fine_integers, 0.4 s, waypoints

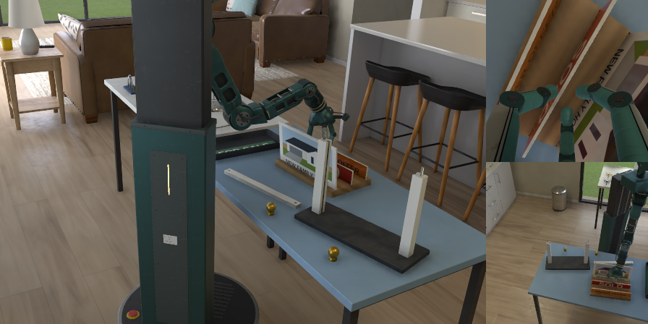R 339 -414 112, -13 -14 -98, -75 66 0, 29, tips 0 -23 153, 20 11 153, -20 11 152. Base. Camera -1541 -537 890, 89 20 -41, 24 -97 3
33940,-41429,11153,12274,-26974,1148,2889,0,-2282,15280,1959,1131,15250,-1974,1140,15239,0,0,0

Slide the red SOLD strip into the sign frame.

33941,-41443,7410,12282,-26970,1145,2944,0,-2308,15301,1994,1136,15262,-1993,1177,15251,21,0,5
